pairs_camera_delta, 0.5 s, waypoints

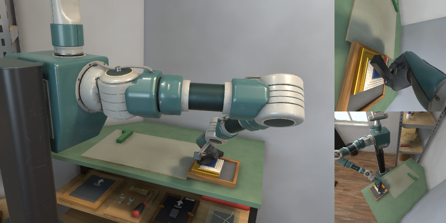R 175 168 1063, 43 65 62, -61 -30 74, 11, tips 15 28 124, 16 63 126, 7 45 62, -10 43 55, -22 42 50. Base. Camera 1428, 3 -94 -33

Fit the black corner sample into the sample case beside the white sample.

position x=+32 y=-1 z=+0 rotation rx=+1.4 ry=-10.9 rz=-3.5 grip=-11 thumb thumb_x=+3 thumb_y=+16 thumb_z=-5 index index_x=+2 index_y=-16 index_z=-5 middle middle_x=+0 middle_y=+0 middle_z=+0 ring ring_x=+0 ring_y=+0 ring_z=+0 little little_x=+0 little_y=+0 little_z=+0 | base forward=+0 left=+0 turn_left=+0.0
